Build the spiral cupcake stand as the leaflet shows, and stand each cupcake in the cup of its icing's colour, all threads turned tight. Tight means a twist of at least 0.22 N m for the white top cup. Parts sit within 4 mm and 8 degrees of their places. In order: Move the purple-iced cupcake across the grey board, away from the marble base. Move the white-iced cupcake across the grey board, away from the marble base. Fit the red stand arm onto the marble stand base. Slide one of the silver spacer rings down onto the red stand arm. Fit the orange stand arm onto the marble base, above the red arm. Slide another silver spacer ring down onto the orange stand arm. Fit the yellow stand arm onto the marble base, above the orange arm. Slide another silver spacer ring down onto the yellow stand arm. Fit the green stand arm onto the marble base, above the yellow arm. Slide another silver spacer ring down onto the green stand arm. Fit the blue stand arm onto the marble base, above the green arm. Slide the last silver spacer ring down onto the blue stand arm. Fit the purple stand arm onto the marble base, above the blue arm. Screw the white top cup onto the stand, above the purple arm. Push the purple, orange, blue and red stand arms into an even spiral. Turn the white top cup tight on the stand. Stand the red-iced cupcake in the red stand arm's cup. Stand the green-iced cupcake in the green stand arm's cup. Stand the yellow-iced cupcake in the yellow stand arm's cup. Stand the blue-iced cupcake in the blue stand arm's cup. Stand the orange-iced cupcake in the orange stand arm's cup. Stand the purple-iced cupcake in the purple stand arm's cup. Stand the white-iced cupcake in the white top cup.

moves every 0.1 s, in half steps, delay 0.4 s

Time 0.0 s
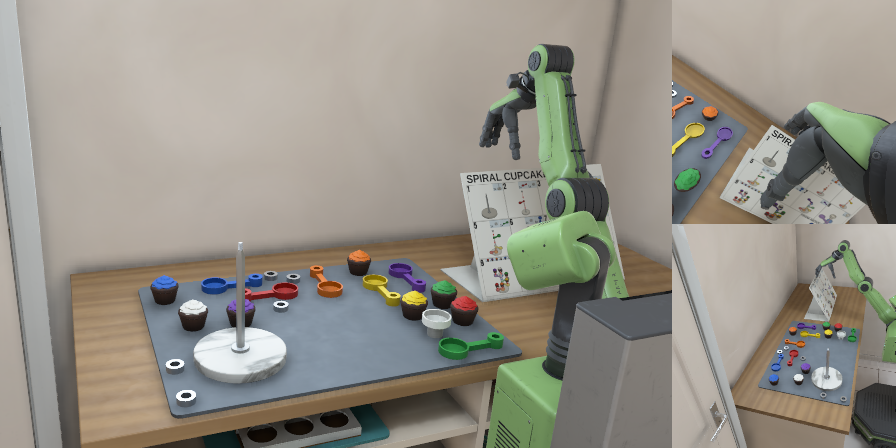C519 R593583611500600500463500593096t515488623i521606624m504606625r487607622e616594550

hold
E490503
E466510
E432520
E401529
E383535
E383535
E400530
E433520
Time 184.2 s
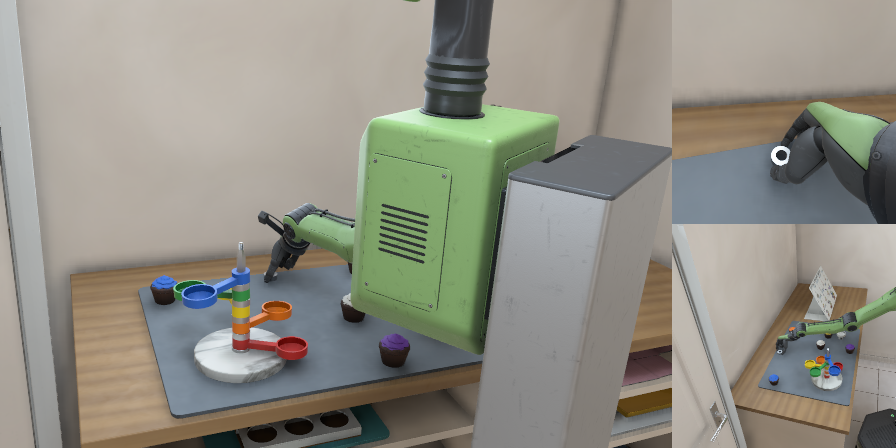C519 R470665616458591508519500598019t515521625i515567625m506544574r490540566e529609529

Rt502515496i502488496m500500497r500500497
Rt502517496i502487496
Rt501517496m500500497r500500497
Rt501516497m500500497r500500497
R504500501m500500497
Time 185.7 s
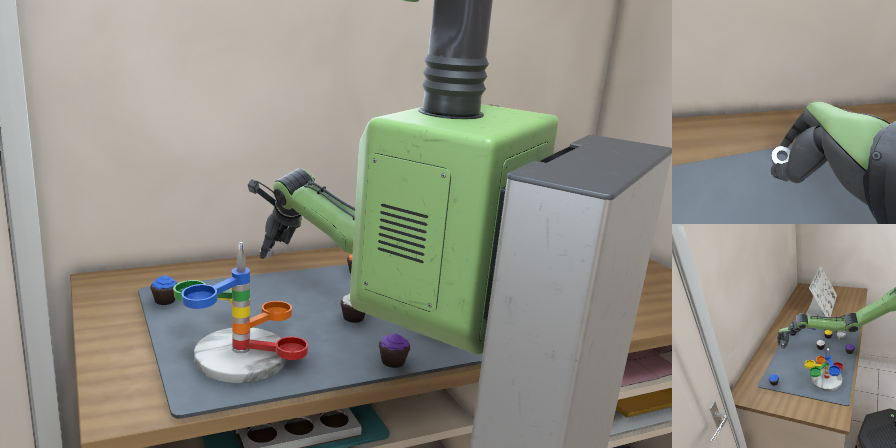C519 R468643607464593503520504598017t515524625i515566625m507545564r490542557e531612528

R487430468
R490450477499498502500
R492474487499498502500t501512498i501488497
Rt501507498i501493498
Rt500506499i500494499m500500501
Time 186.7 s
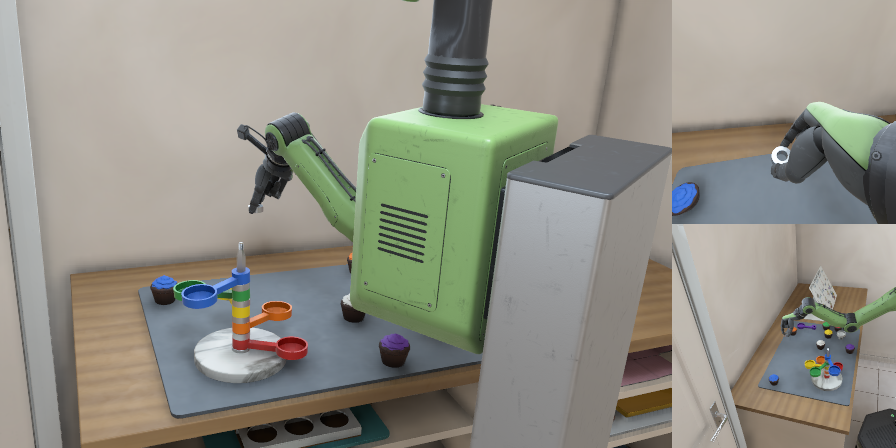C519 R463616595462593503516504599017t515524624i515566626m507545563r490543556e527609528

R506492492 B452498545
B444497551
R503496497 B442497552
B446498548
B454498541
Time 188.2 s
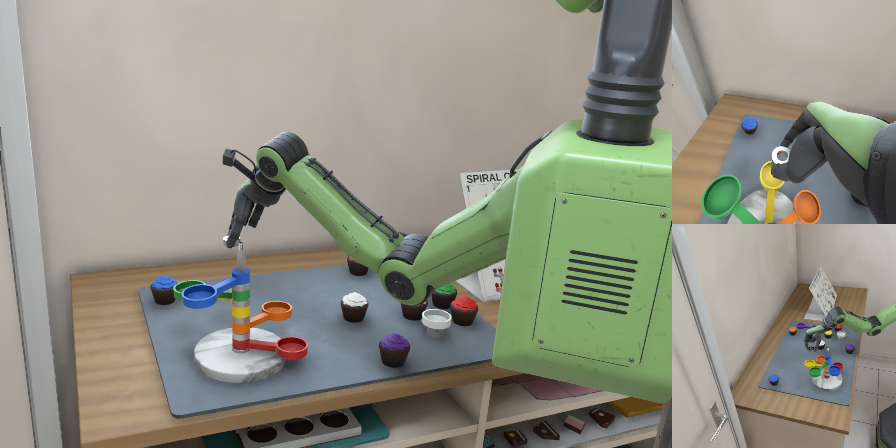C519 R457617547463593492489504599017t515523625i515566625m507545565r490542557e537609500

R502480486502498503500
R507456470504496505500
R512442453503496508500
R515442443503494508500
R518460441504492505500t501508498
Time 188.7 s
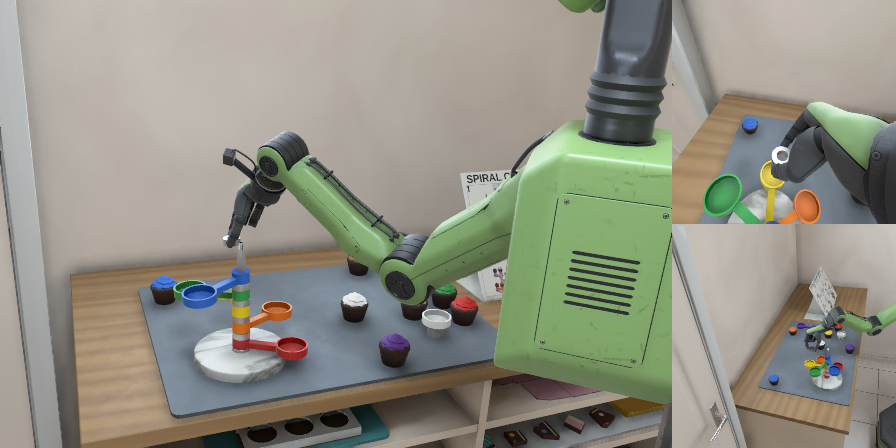C519 R457615546462592493488503599017t515523625i515566625m507545565r490542557e537610499

R520480444501492502500t501509498i502491498
R520498450499494498500t501510498i502490498m500500499r500501499
R517510459499494498500t501511498i502488497
R509510476t501510498i501490497m500500498
Rt500506499i500494498m500500499
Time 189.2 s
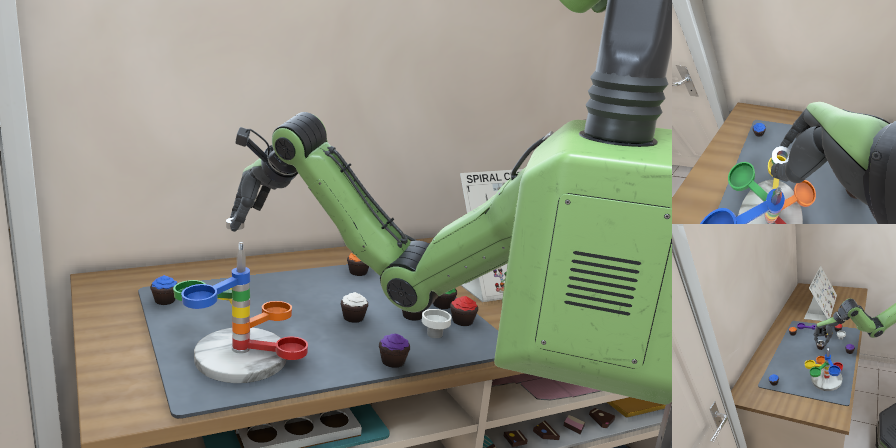C519 R462603532458590493482499598017t515524624i515566625m507545565r490542557e537612497

Rm500500501
Rr500499501
hold
hold
hold
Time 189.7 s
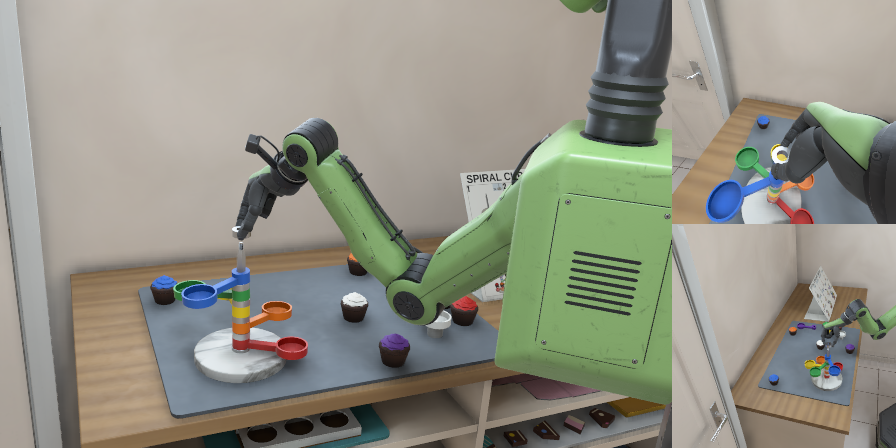C519 R464605527459591491479500598017t515524624i515566625m507545563r490543556e539615494

R498502501
R498506501
R498512501
R500518500500500500500
R499524498
R499528498
R500528500
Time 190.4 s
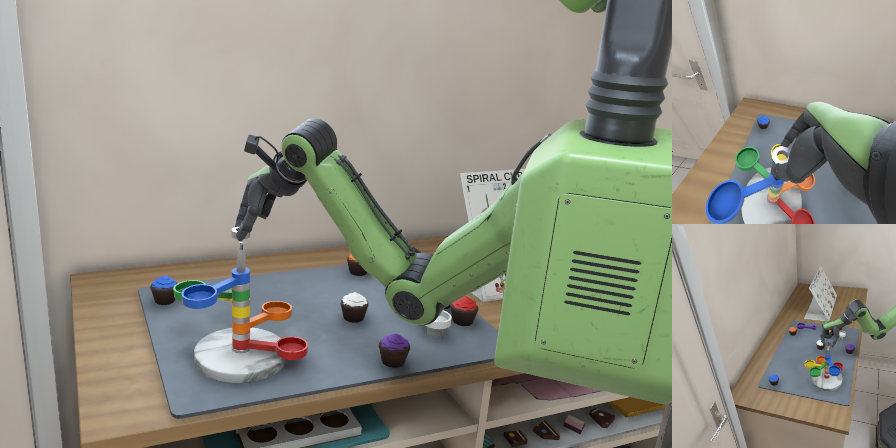C519 R464605527459591491479500598017t515524624i515566625m507545564r490542557e539616494

R502530499500500500500
R500534500500498500500
R500538500
R500532500
R500522500
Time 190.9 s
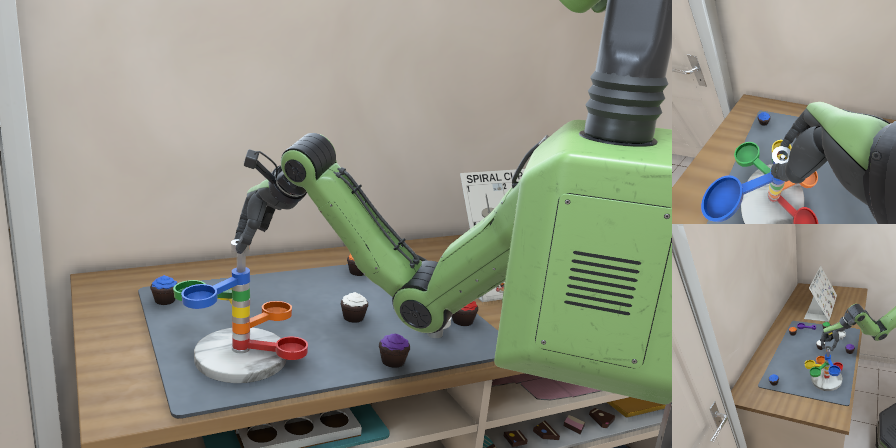C519 R464612527459591491479500598017t515524624i515566625m507545564r490542557e543619492

R500514500
R500508500
hold
hold
hold
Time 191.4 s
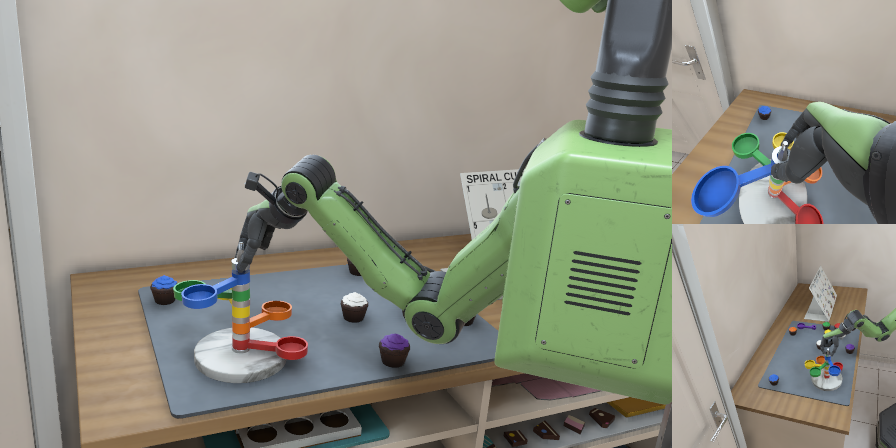C519 R464620527459591490478500598017t515523624i515565625m507545564r490542557e547622491

Rt500503499i500497499
Rt499500500i500499500
Rt500499500i500502500
Rt500497500i500503500
Rt500496500i500504500
Rt501493500i500509500m500500502r500499502
Rt501493500i500511500m500499505r500499505
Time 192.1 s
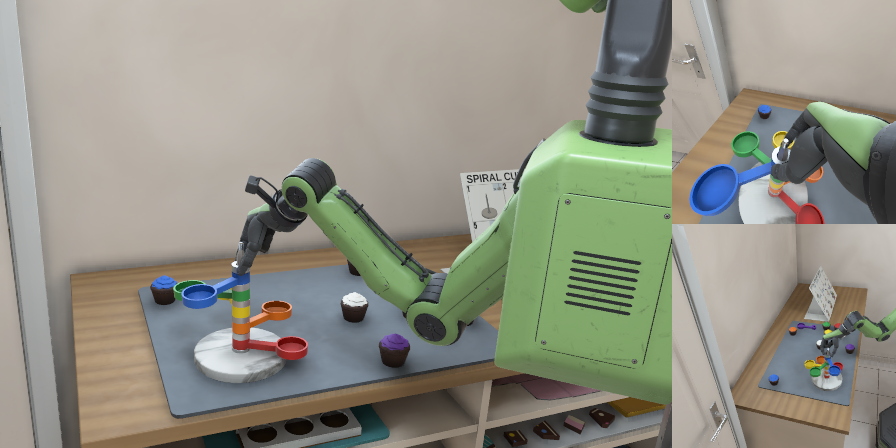C519 R464621527459591490478500598018t514522624i515566625m507545564r490542557e547622491

Rm500499507r500499506
Ri500505500m500499507r500499506
Rt500499500
hold
Rm500500501r500500501
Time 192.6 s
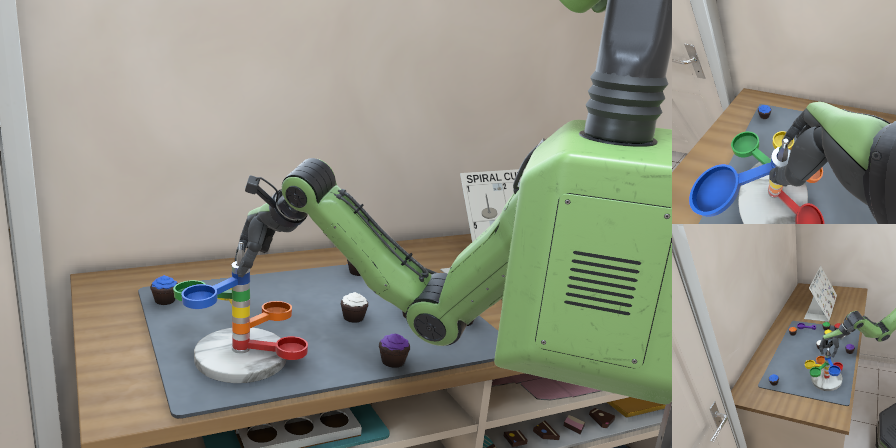C519 R464621527459591490478500598032t515514624i515578625m507544569r490541562e547622491

R511502504500502497500
R530504513498510494500r500500501
R550504522496518488500
R564506532495524486500
R570508542496530485500
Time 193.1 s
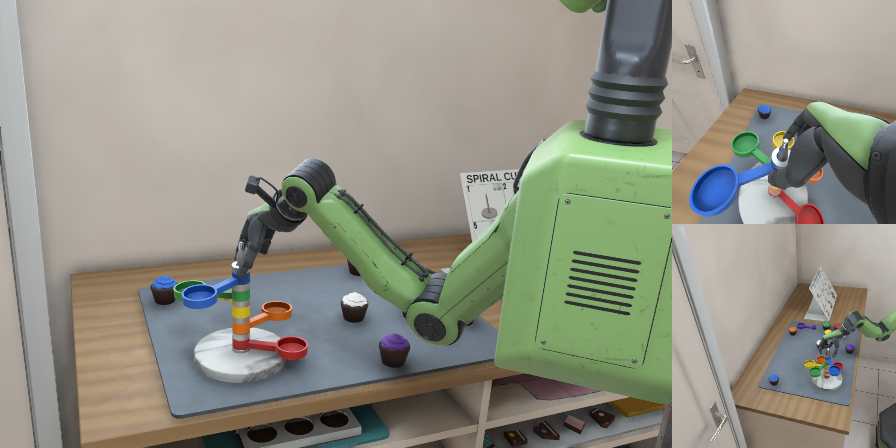C519 R465621527459591491479500598034t515513624i515580625m507543574r490540565e548622491

R570510552496534485500
R565510559496536488500
R563512563497538490500
R560512565498538491500
R558510566500538493500
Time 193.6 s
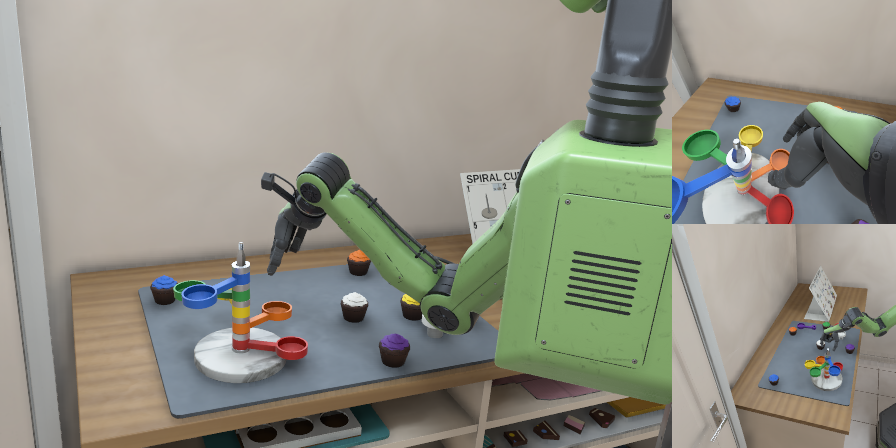C519 R481623537468595496503506600034t515513624i515580625m507543574r490540566e555620499

R558510569502538493500
R559510571504538495500
R559512568505538496500
R560510565506538498500
R555508556506534498500
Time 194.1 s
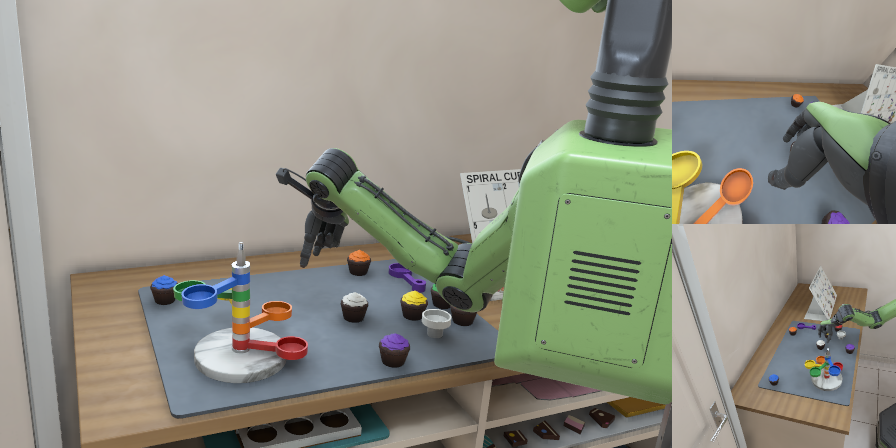C519 R497627555476597505539505592034t515513624i515580625m507543574r490540566e562614508

R547506542506526498500
R532504526504516499500
hold
R504500502
hold
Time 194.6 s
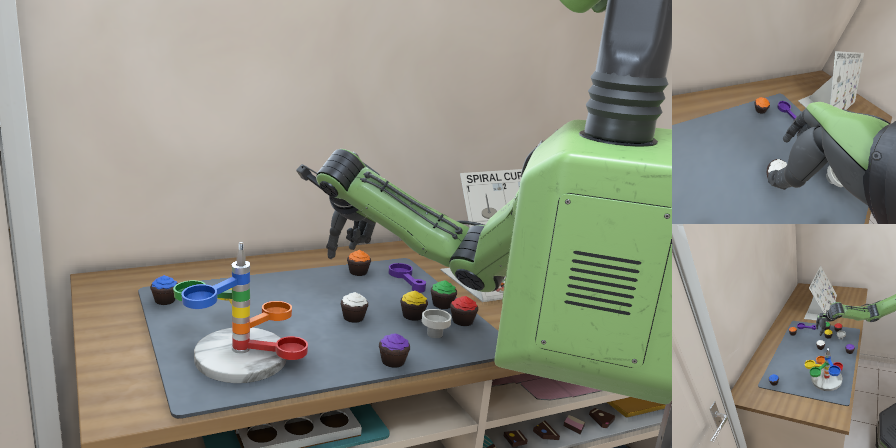C519 R512629571481597516566501575034t515513624i515580625m507543574r490540566e568609515

hold
B505500499
B517500498
B531500501
R491504502499500498500 B538501508
B536501510
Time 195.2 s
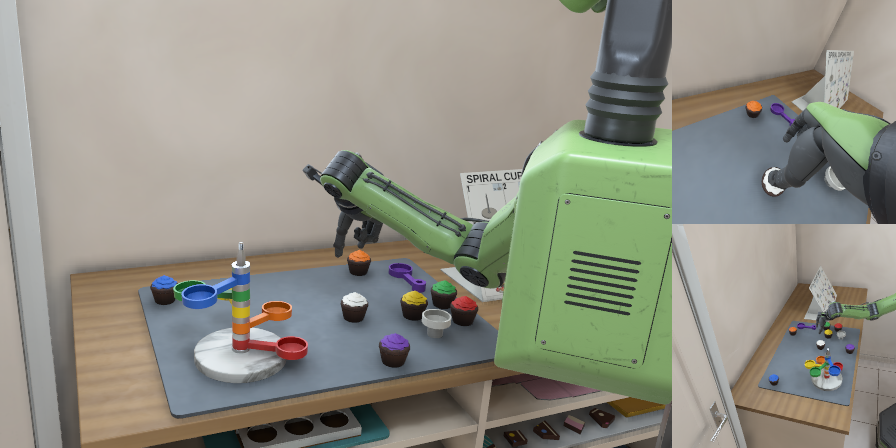C519 R514630573482597517568500573034t515513624i515580625m507543574r490540566e569608515

B523501508
hold
hold
hold
hold
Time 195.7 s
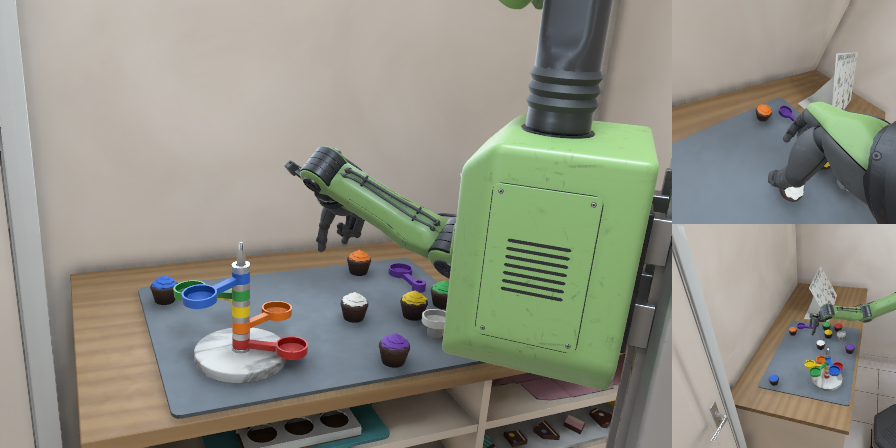C519 R501630581483597517570499572034t515513624i515580625m507543574r490540566e555608522

hold
hold
hold
hold
hold
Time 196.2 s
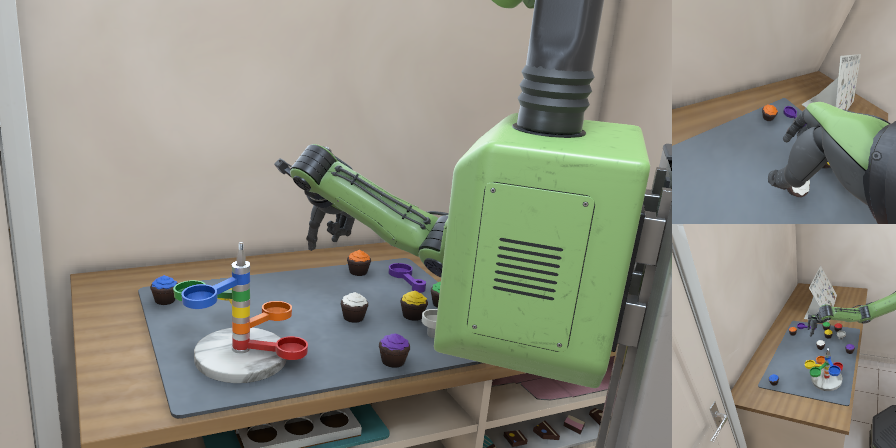C519 R500630580482597517568500573034t515513624i515580625m507543574r490540566e554608522

hold
R498504501
R500514500e500514500
R502530499e500532500
R500544497e500544500
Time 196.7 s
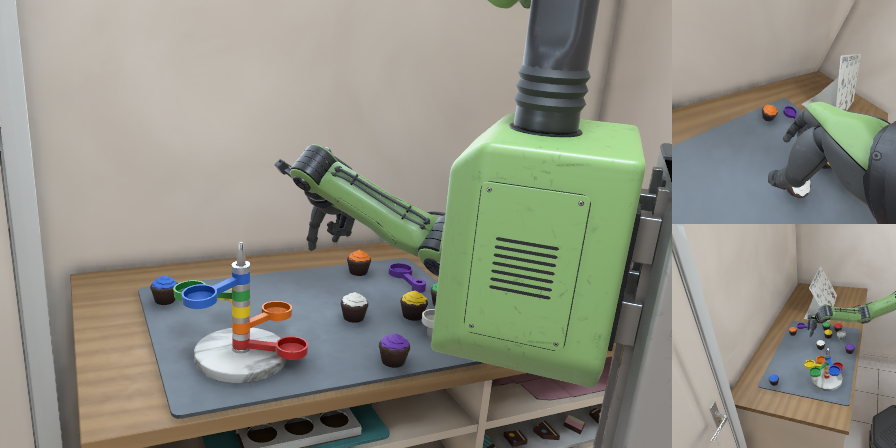C519 R500630580482597517569500573034t515513624i515580625m507543574r490540566e554608522

R500552500e502548499
R498552501e502546499
R500546500e500544500
R499544498e500544500
R499538498e498542501
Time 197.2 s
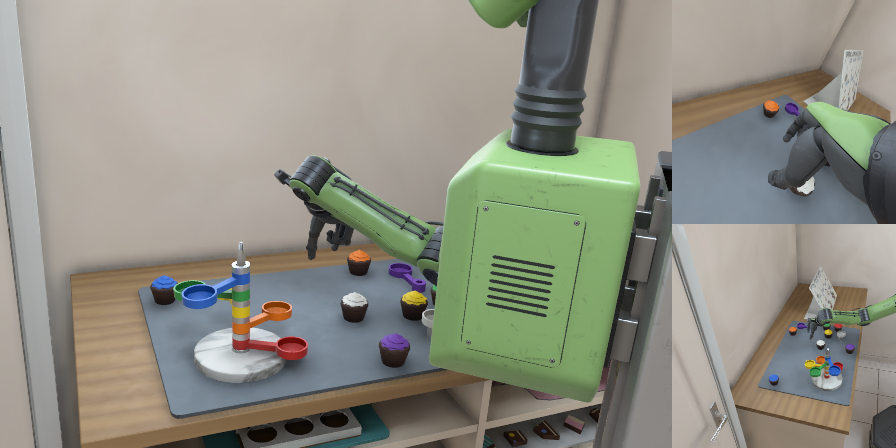C519 R500639580482597517569500573034t515513624i515580625m507543574r490540566e554617521

R500526500e497534502
R500508500
hold
hold
hold
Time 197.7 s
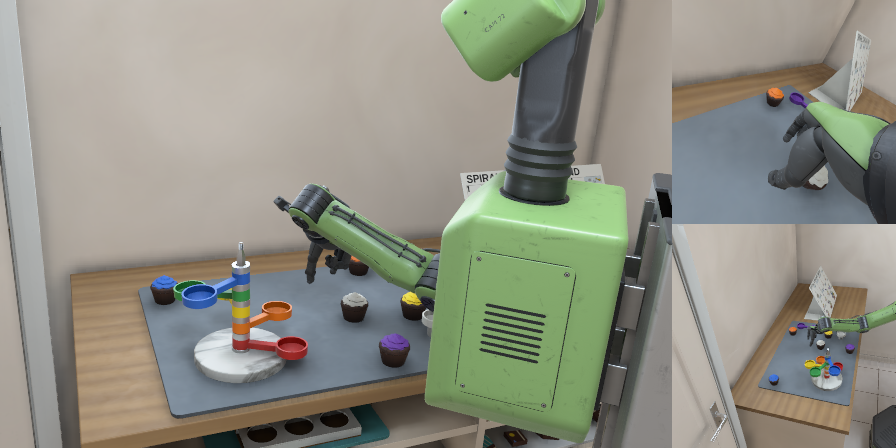C519 R500650580482597517569500573034t515513624i515580625m507543574r490540566e554628522

hold
R511506511500508500500
R526508523500518500500
R538510536503528500500
R548512542503532500500
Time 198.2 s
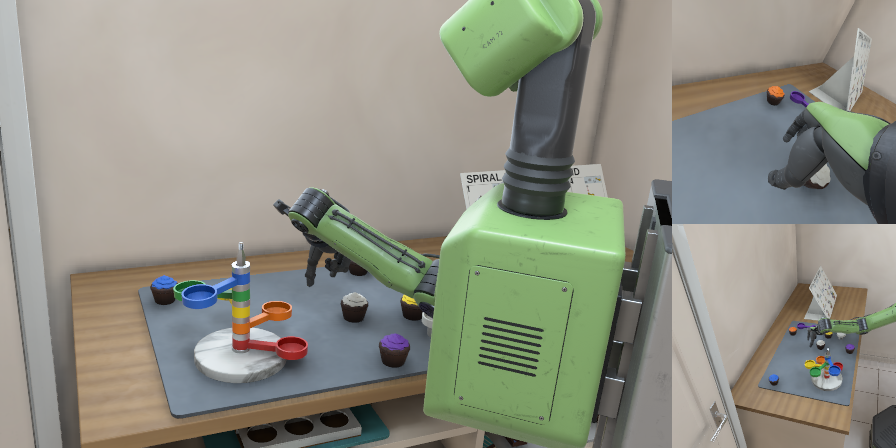C519 R500650580482597517569500573034t515513624i515580625m507543574r490540566e554628522

R554508544504536499500
R558506541504536499500
R558506539506536501500
R558504536506536501500
R559502533506536501500
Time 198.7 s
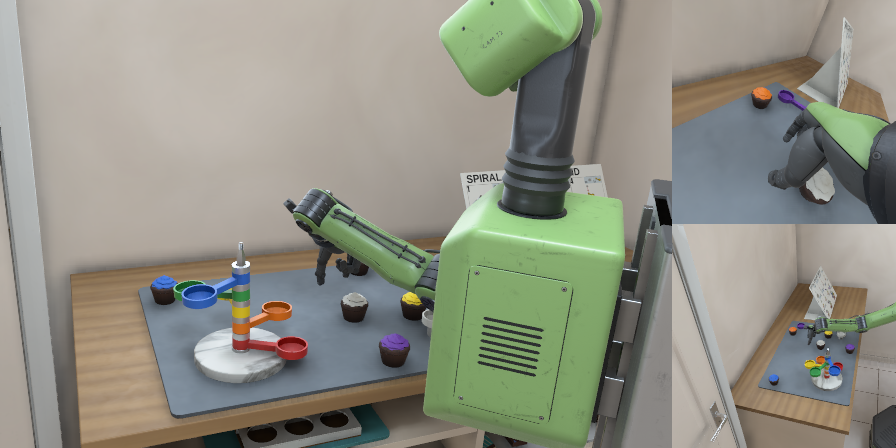C519 R509652588487597522583499556034t515513624i515580625m507543574r490540566e555625524

R560500532507536499500
R559500527507536499500
R560500525507536499500
R560500522507536499500
R559502520507534499500
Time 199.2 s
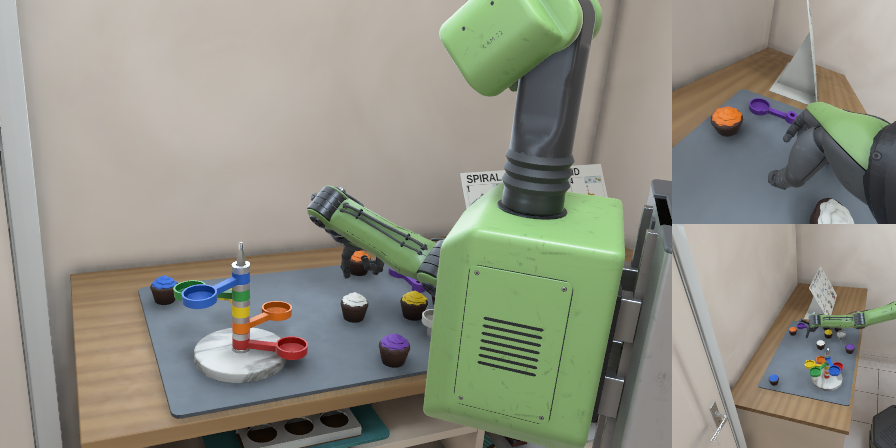C519 R525654599495595530597497525034t515513624i515580625m507543574r490540566e556620528

R559504517508536501500
R558508513508536501500
R556510510507534502500
R552512508507532502500
R541512504506526501500
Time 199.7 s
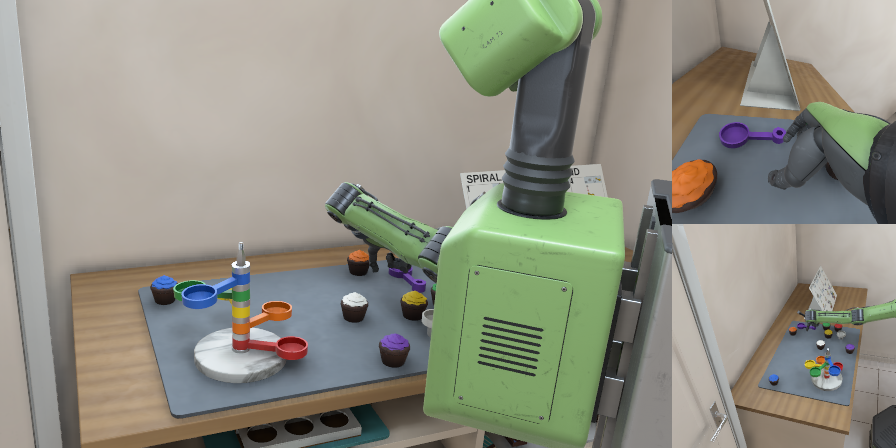C519 R542654606506593536600497491034t515513624i515580625m507543574r490540566e556615531

R530510499504520499500
R514504499503510500500
R504500499
hold
R500500500500500500500
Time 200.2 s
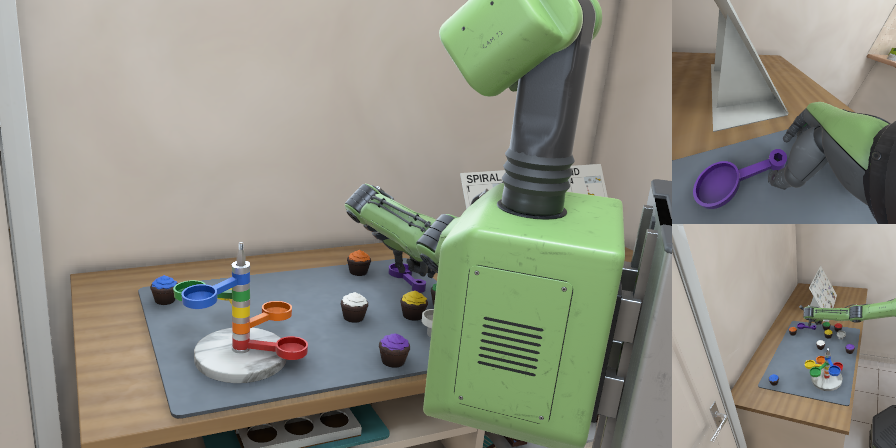C519 R556657608516591538593500462034t515513624i515580625m507543574r490540566e555611533

hold
R499500498
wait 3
R498516501500496500500t500505500i500495500
R498532501500492500500
R498534501500492500500t500505500i500495500
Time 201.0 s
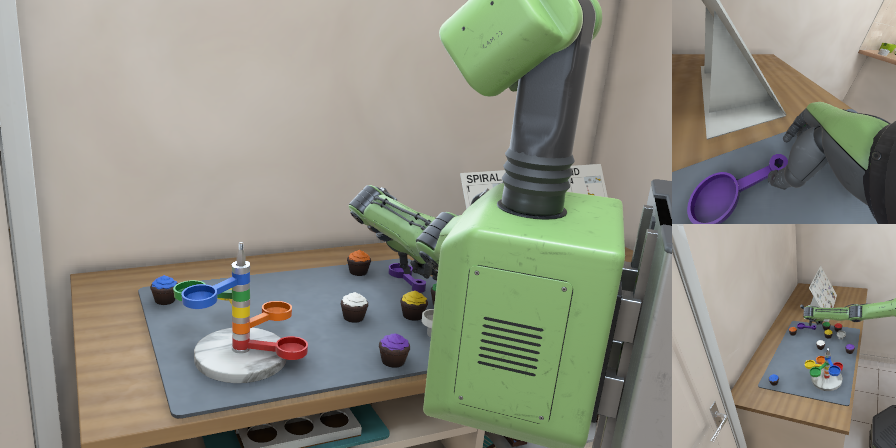C519 R557657608517591539592500460034t515513624i515580625m507543574r490540566e555610533

R500526500t500504500i500496500
R500516500500498500500t500504500i500496500
R500508500500498500500t500504500i500496500
Rt500504500i500496500
Rt500504500i500496500
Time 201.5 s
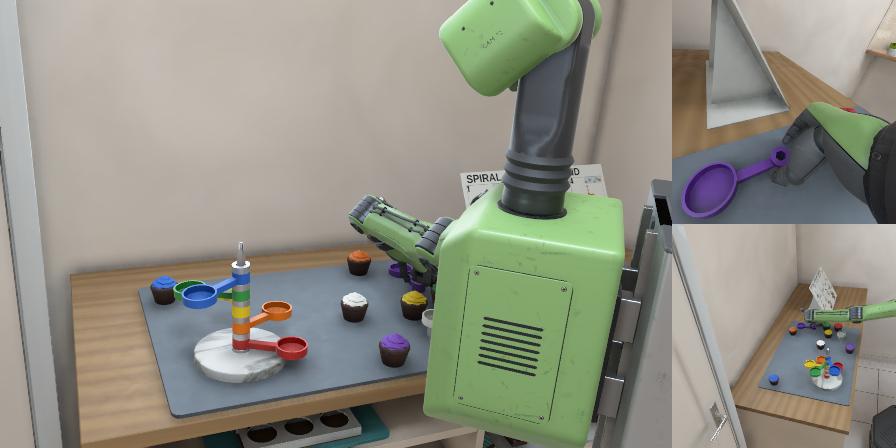C519 R556664608515591539593500464026t515518624i515574625m507543574r490540566e555613532

Rt500504500i500496500
Rt499505500i500496500
Rt499505500i500496500
Rt500504499i501496499
R500496500502500499500t501512497i502488497m500500498r500500497
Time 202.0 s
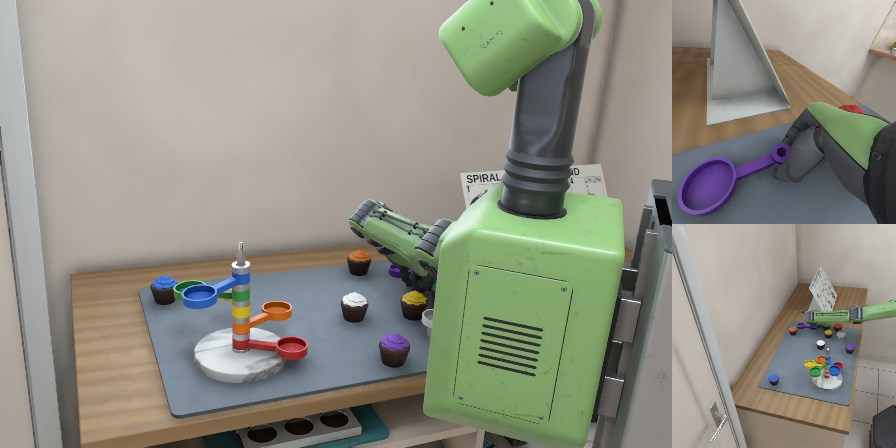C519 R556665608515591539594500465017t516524625i515569625m507543574r490540566e555613532

R498482501506498495500t502519494i503480494m500500497
R493464501512494493500t502521494i503480494m500500497r500500497
R483446498518486491500t502521493i503479493m500500497r500500497
R472436494520480490500m500500497r500500497
R460442488517472492500m500500497r500500497
R452454484512466493500t503521494m500500497r500500497
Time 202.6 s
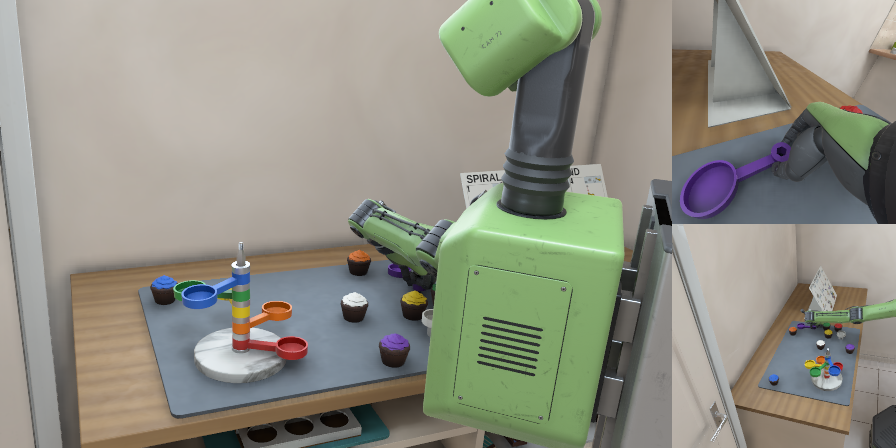C519 R556662609516589543594499466014t515527624i516567625m507543572r490540564e558614531

R448466482506464495500
R446476483502462496500m500500497r500501497
R445484487498462497500
R443488489495462496500
R439494490493462498500m500501498r500501499
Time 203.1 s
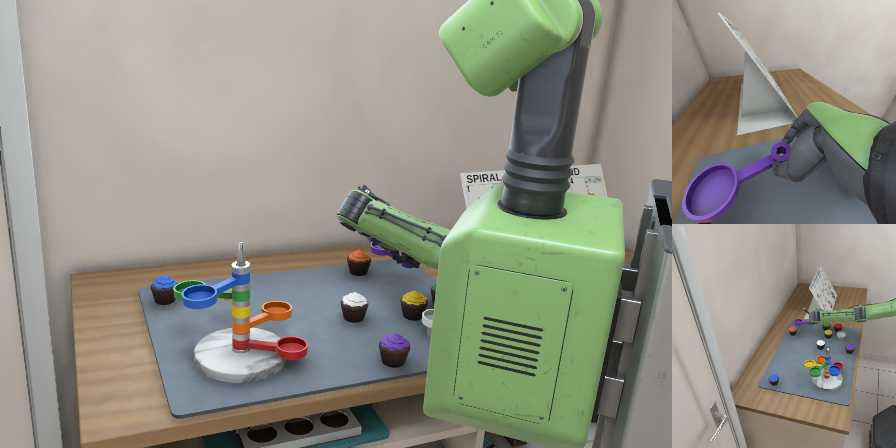C519 R546648607510581558599495490014t515527624i516567625m507543567r490540559e568617530

R436496489492462499500
R433500489489464499500
R430502488489464499500m500501499r499501499
R425504488486464501500
R421504486483468501500
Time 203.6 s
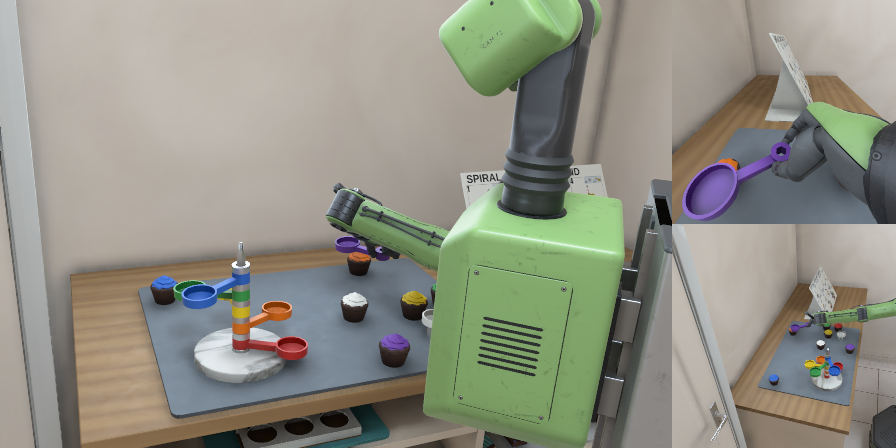C519 R530644603492583556596492525014t515527624i516567625m507544564r490542556e569619529

R429504484486474501500
R446504486488482501500
R471502492494492502500
R488500497
R497500500
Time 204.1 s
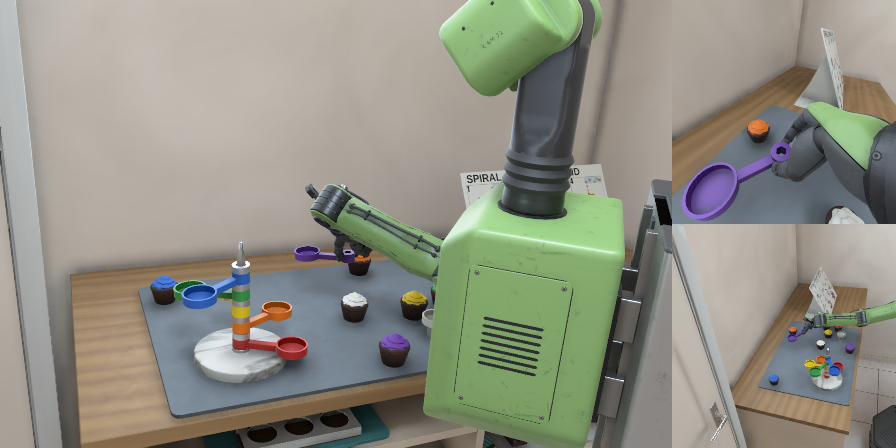C519 R510645599477589539584497555014t515527624i516567625m507545563r489543555e559623527

R500500500500500500500
B499500499
B498500489
Rt504521493 B495500473
B493500456
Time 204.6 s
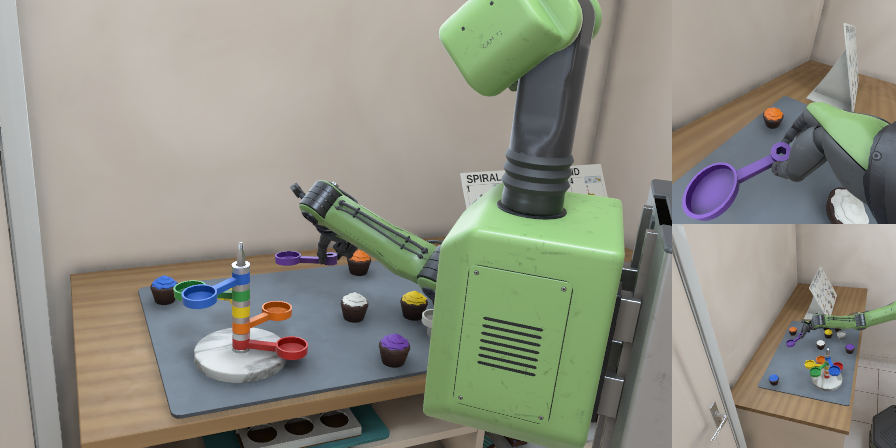C519 R504646597474590534580500560014t515527624i516567625m507545563r489543555e556623526

R506498500 B491500448
B491500448
B492500456
B495500470
B499500486
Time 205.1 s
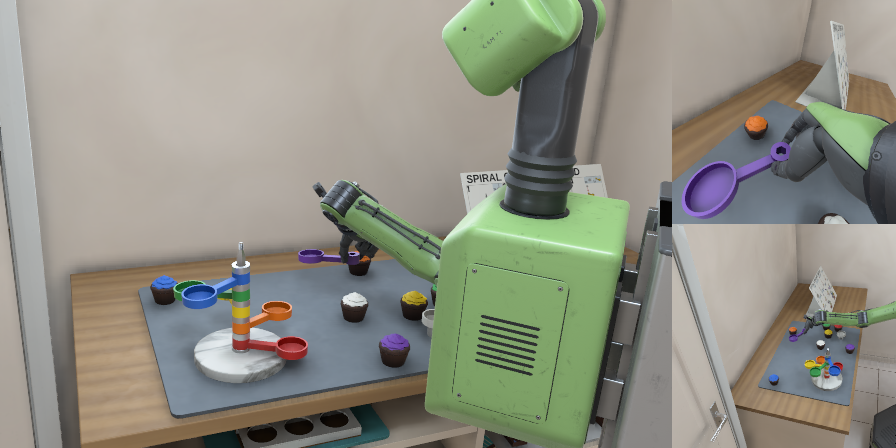C519 R526646602478590537586500551014t517527624i516567625m507545563r489543555e573623525

R496500499
hold
hold
hold
hold
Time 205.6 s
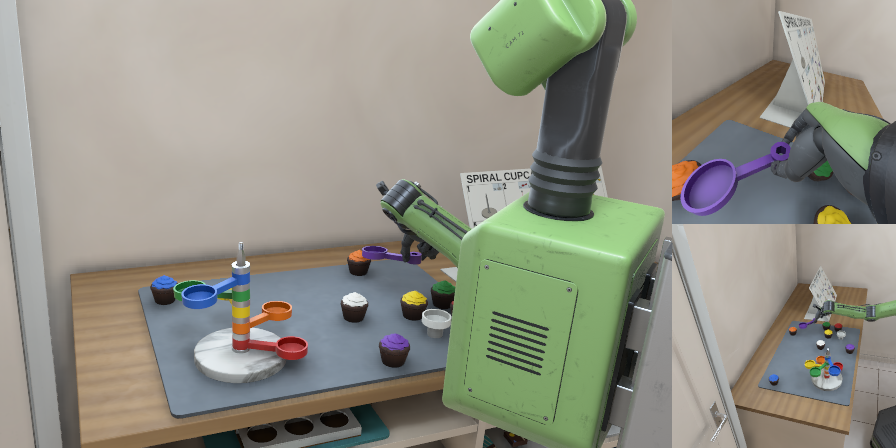C519 R551646603482590539591500541014t517527624i516567625m507545563r489543555e586623522

hold
hold
R483502502499492502500t501520494
R464504506499482502500
R444508508499472502500
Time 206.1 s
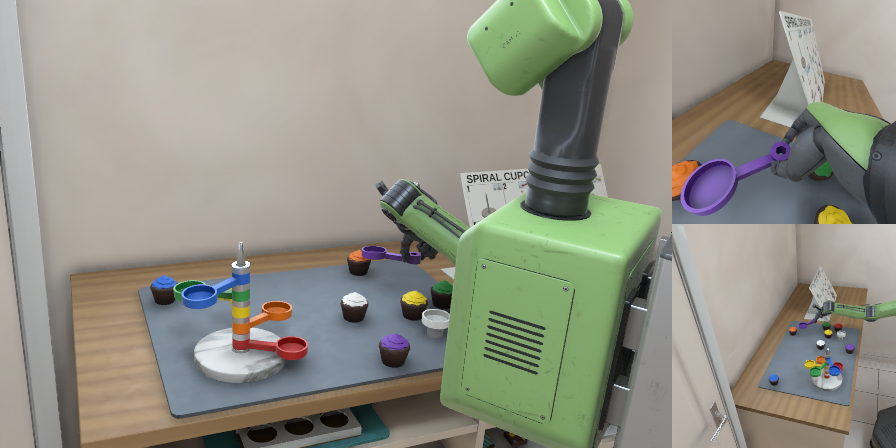C519 R552646603482590539591500541014t517527624i516567625m507545563r489543555e586623522

R431512511499466502500
R424514510499464502500
R420514509499464502500
R418514508499464502500
R414514507499464502500
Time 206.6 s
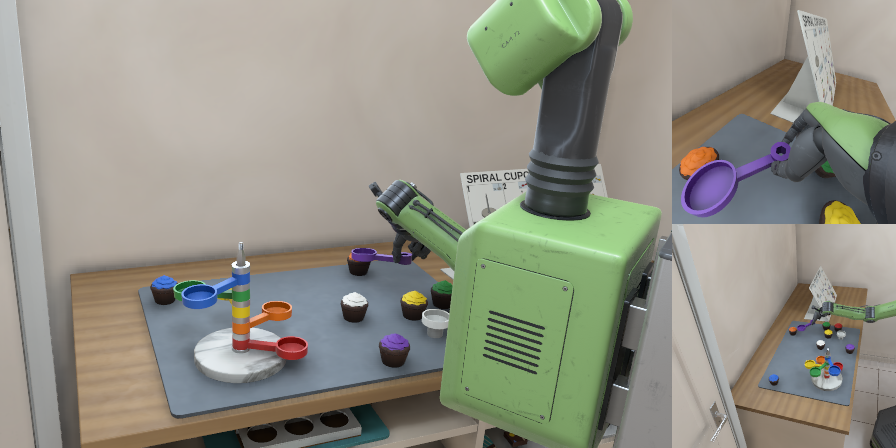C519 R543648605476591534584502554014t516527624i516567625m507545563r489543555e581625522

R412514506502464501500
R408516505502464501500
R407516504502464501500
R403514501503464500500
R402514497504464501500
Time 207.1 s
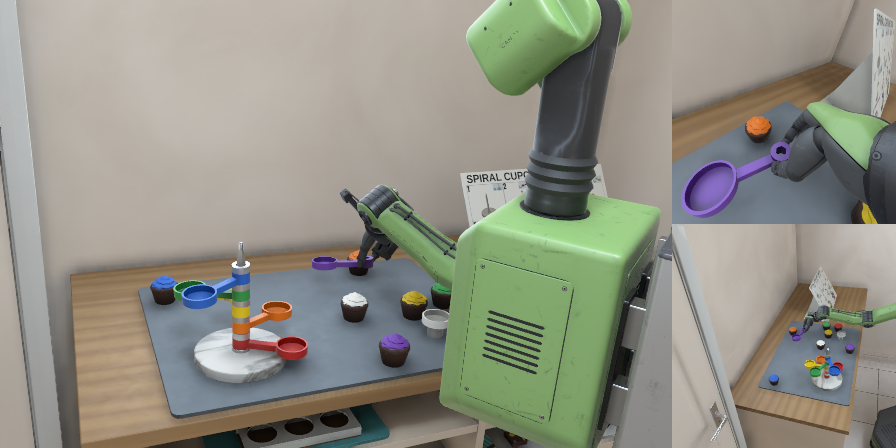C519 R518652607464591522558504581014t516527624i516567625m507545563r489543555e568626520

R404514494504466501500
R423512493503472500500
R444506493503480500500
R470504496
R491500498
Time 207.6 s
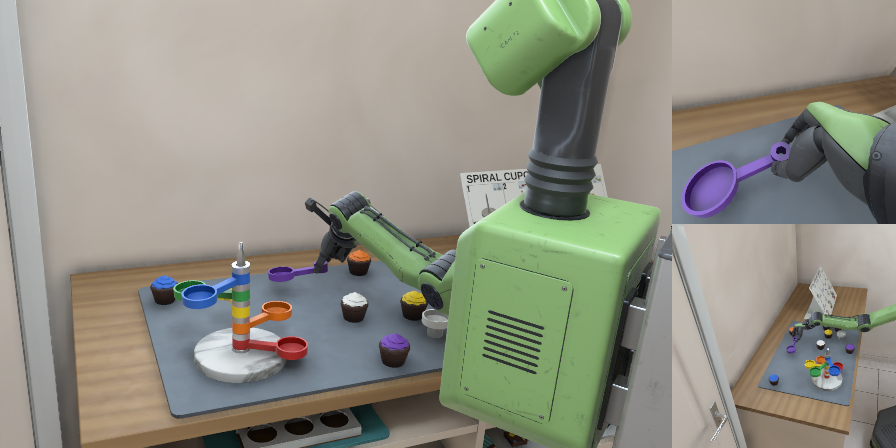C519 R494656607459591511531502595014t516527624i516567625m507545563r489543555e551621519

hold
hold
hold
hold
R500500500
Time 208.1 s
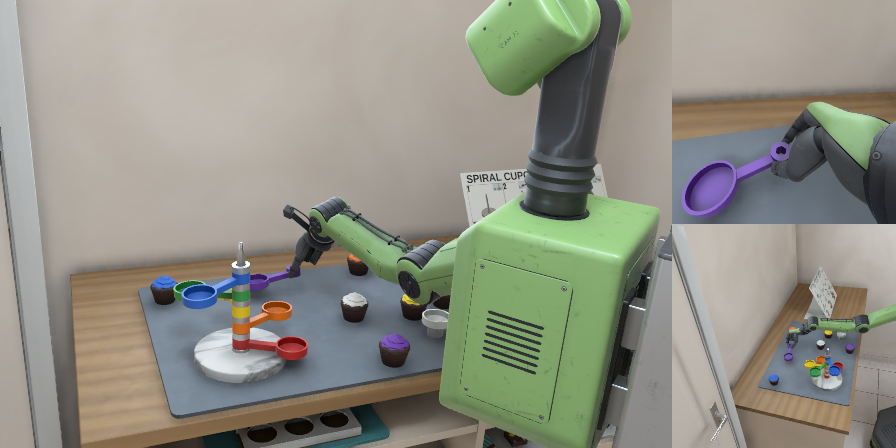C519 R484657605458591508519500598014t516527624i516567625m507545563r489543555e546619518

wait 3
R500512500500498500500
R500526500
R500532500500498500500
R500526500
R500518500500498500500
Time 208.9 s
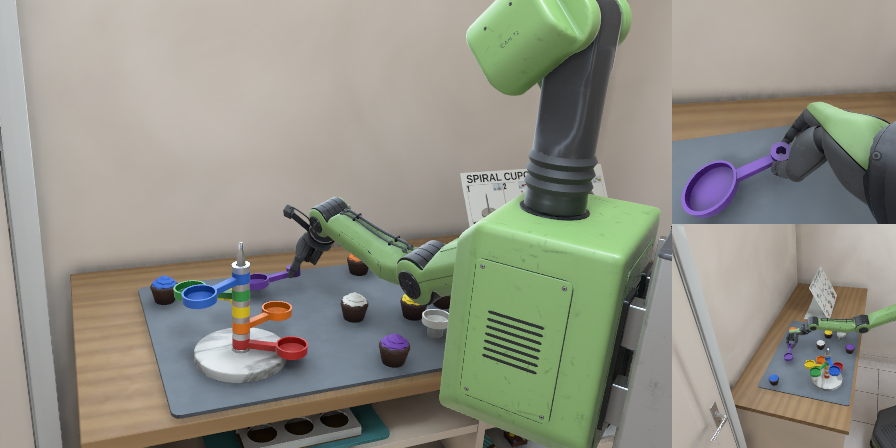C519 R484658606458591508519500598014t516527624i516567625m507545563r489543555e546619518

R501510498
R498504499
hold
R500502500
hold
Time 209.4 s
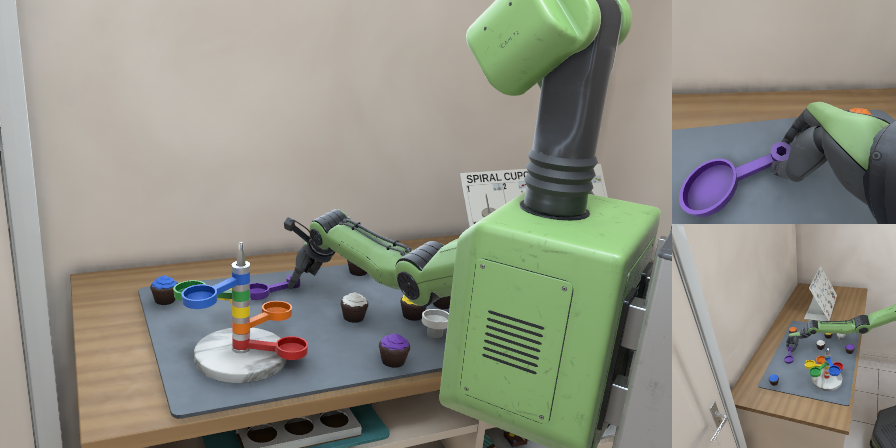C519 R484665606458591507517500599014t516527624i516567625m507545563r489543555e545619518

hold
Rt502515496i502484495
Rt500505499i500494499
Rt500499500i500501500
Rt500498500i500502500
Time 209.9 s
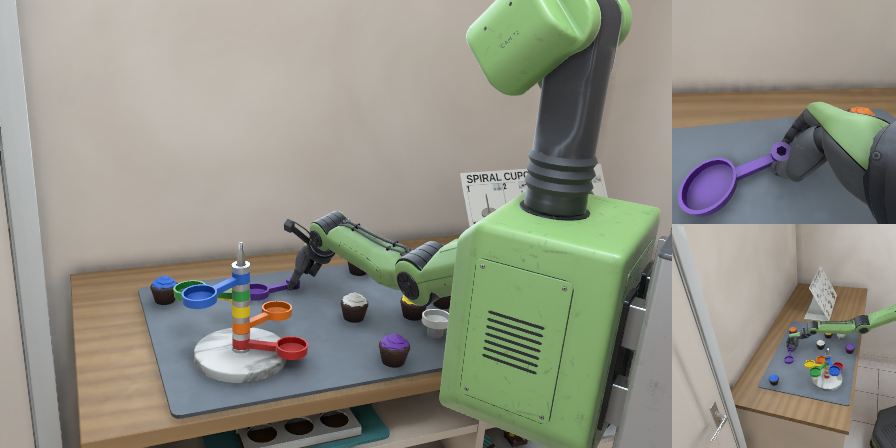C519 R484665606458591507517500599015t516527624i516567625m507545563r489543555e545619518

Rt500497500i500503500
Rt500496500i500504500
Rt499489500i500511500m500499505r500498505
Rm500498507r501499505
Rm500499508r500500507
Rm499500506r500499506
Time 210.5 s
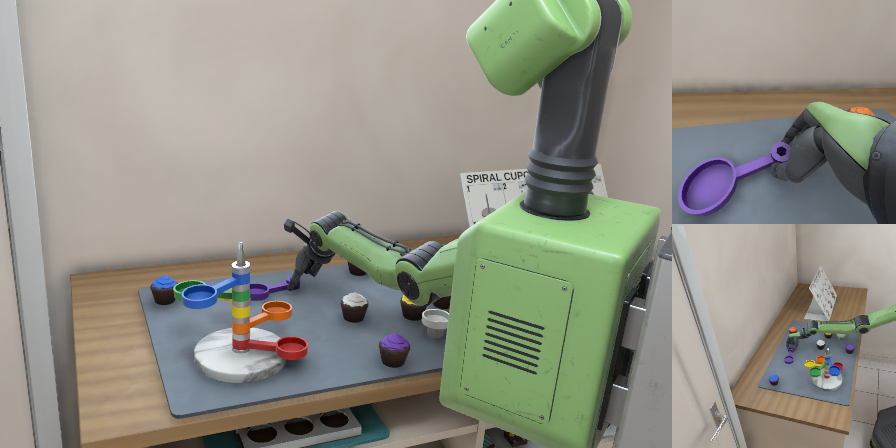C519 R484665606458591507517500599020t516523624i515570625m507545563r489543555e545619518

Rm499500505r500499505
hold
R503496500m500500502
R517486504498506499500
R535474511494514498500
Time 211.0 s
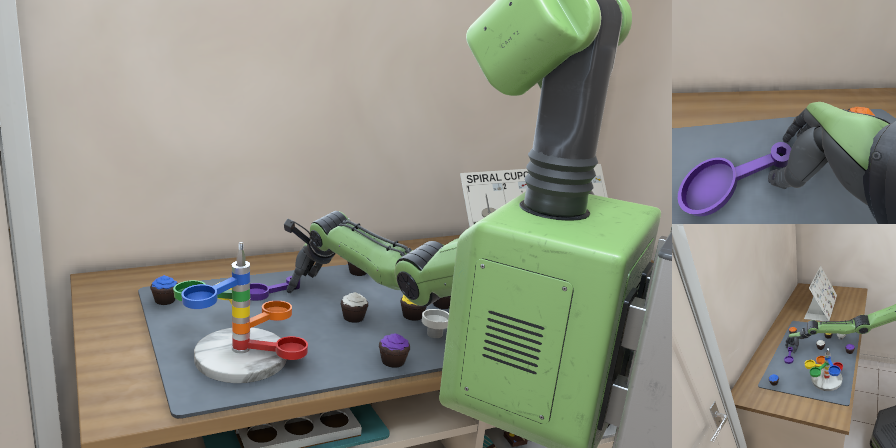C519 R484665606458591507517500599034t515513624i515580625m506544572r490541564e545619518

R553462515490522497500
R566454518490526497500
R577446517490530497500
R584442514491532495500
R586438511491534495500
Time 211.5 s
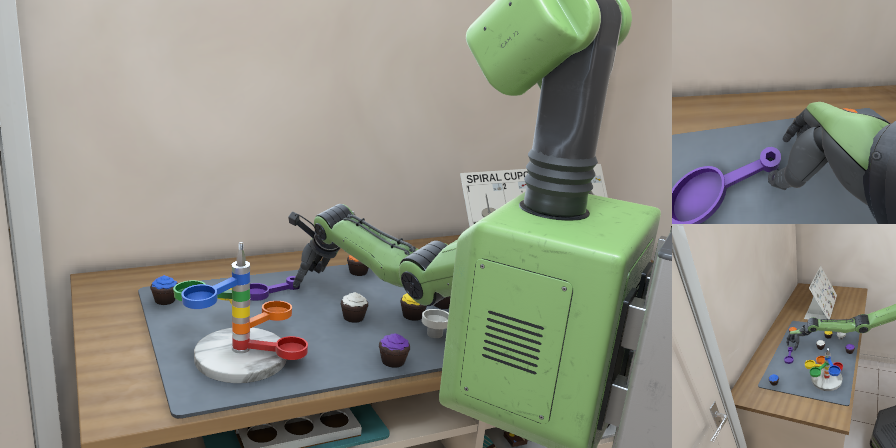C519 R491660608460592507527504596034t515513624i515580625m506544574r490541565e548618520

R588438510493536496500
R587438507494536498500
R587438504494536498500
R588438503497536497500
R588438500498536499500
